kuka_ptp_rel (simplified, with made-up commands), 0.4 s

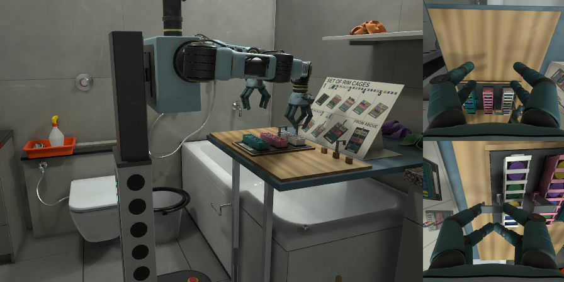R joints 86 -5 -90 42 -92 86 48, 571 23 91, -1 2 -100, -100 2 1, 24, tips 18 -20 131, 19 20 130, -19 6 126, -19 -6 126. L joints 109 50 -110 106 -80 82 54, 467 205 148, 0 0 -100, 100 1 0, 64, tips 19 40 131, 19 -40 131, -19 -40 131, -19 39 131. Torso joints 724. Base. Camera -218 -1133 380, 33 91 -26, 94 -34 0

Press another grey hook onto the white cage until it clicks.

R: PTP_REL {A1 -0.31, A2 0.11, A3 -0.15, A4 0.23, A5 -0.09, A6 -0.27, A7 0.14}
R: GRIP(9.3)
R: SET_thumb({thumb_x 0.9, thumb_y 1.4, thumb_z -0.6})
R: SET_middle({middle_x 0.0, middle_y -1.2, middle_z -1.1})
R: SET_ring({ring_x 0.0, ring_y 1.1, ring_z -1.0})
L: PTP_REL {A1 -0.07, A2 -0.14, A3 0.00, A4 -0.27, A5 0.05, A6 0.00, A7 -0.14}
L: GRIP(63.9)
